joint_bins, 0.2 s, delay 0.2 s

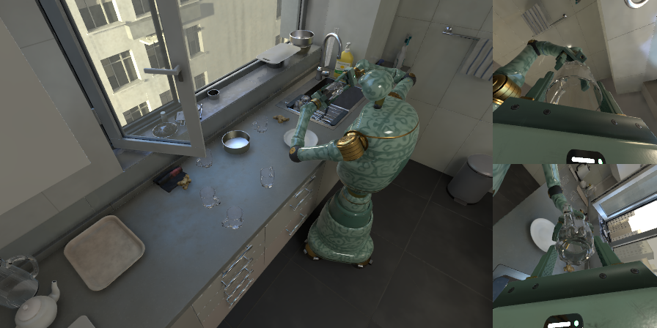R joints 114 93 -92 127 -43 60 -142, 360 -226 306, 22 93 -30, 40 19 90, 69. L joints 58 7 -58 98 142 -37 81, 378 -182 285, -22 -93 29, 79 0 62, 77. Torso joints 357. Base. Camera -216 1241 1137, 48 -52 -71, -75 -66 -3

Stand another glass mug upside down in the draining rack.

128 128 128 128 128 128 127 136 128 128 128 128 128 128 128 214 128 128 128 128
